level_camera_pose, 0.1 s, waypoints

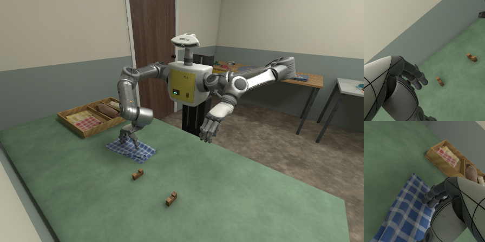R -271 565 715, -1 100 1, -87 -2 50, 79, tips 11 3 134, 25 99 136, 6 99 135, -11 100 131. L 126 387 562, -13 98 -16, 64 20 74, 64, tips 12 -11 134, 25 -91 135, 7 -91 135, -12 -91 131. Base. Camera 1410, 1 50 87, 100 -3 0
R432641429499600501413498550079t500500500i500500500m500500500r500500500 L532597391487598484564520574064t500500500i500500500m500500500r500500500 B500500500

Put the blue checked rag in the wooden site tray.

R432643429499600501413498550079r500499500 L532597391487598485563520575064
